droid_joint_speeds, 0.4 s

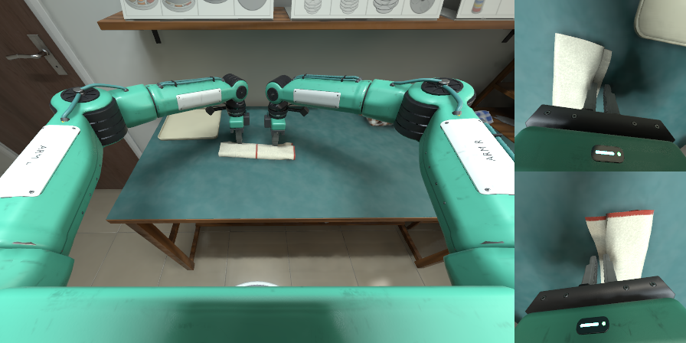R joints 94 17 -105 71 100 -79 -39, 692 -72 800, -4 0 -100, -100 -2 4, 12. L joints 92 16 -101 67 97 -82 -38, 705 72 798, -4 -1 -100, 100 3 -4, 13. Torso joints 500. Base. Head 0 50. Camera 134 0 1286, 64 0 -77, 0 -100 0

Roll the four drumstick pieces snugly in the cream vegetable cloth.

[0.01, 0.03, 0.00, 0.08, -0.01, 0.00, 0.05, 0.89, 0.00, 0.04, 0.00, 0.09, -0.01, 0.01, 0.06, 0.88, 0.000, 0.000, 0.000, 0.000, 0.00, 0.00]
